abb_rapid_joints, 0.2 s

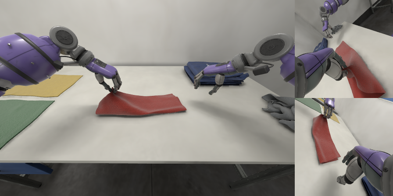R joints 127 66 -82 94 105 -60 -24, 583 -260 909, 8 3 -100, 65 75 8, 49, tips 15 15 124, 21 79 125, 4 79 125, -13 79 122. L joints 120 47 -69 83 112 -79 -57, 576 160 909, 10 -2 -99, 0 100 -2, 2, tips 16 -42 122, 21 -59 125, 4 -58 125, -13 -54 122. Torso joints 276. Base. Head 0 40. Camera 210 0 1167, 77 0 -64, 0 -100 0
T_ROB_R: MoveAbsJ [126.9,65.6,-82.1,93.9,105.0,-59.7,-24.1], vmax, fine, tool0;
T_ROB_R: g_MoveTo 49.0;
T_ROB_R: Set_thumb [15.0,14.9,124.5];
T_ROB_R: Set_index [21.1,78.6,125.4];
T_ROB_R: Set_middle [3.6,79.1,125.4];
T_ROB_R: Set_ring [-12.6,79.1,121.5];
T_ROB_L: MoveAbsJ [119.6,46.8,-69.3,82.8,111.8,-79.0,-56.6], vmax, fine, tool0;
T_ROB_L: g_MoveTo 1.8;
T_ROB_L: Set_thumb [16.2,-41.6,122.0];
T_ROB_L: Set_index [21.1,-58.8,124.8];
T_ROB_L: Set_middle [4.4,-58.0,124.7];
T_ROB_L: Set_ring [-12.5,-54.3,121.9];
Set_torso [275.8];
Set_base [0.0,0.0,0.0];
Set_head [0.0,40.0];

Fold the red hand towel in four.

T_ROB_R: MoveAbsJ [125.2,60.5,-81.1,88.8,107.9,-61.0,-32.3], vmax, fine, tool0;
T_ROB_R: g_MoveTo 46.4;
T_ROB_R: Set_thumb [15.0,16.9,124.5];
T_ROB_R: Set_index [21.1,77.5,125.7];
T_ROB_R: Set_middle [3.6,77.4,125.3];
T_ROB_R: Set_ring [-12.6,78.8,121.5];
T_ROB_L: MoveAbsJ [119.6,46.8,-69.3,82.7,111.9,-79.0,-56.6], vmax, fine, tool0;
T_ROB_L: g_MoveTo 0.0;
T_ROB_L: Set_thumb [17.1,-50.5,118.8];
T_ROB_L: Set_index [20.8,-51.4,122.7];
T_ROB_L: Set_middle [4.5,-55.5,123.3];
Set_base [-0.1,0.0,0.0];
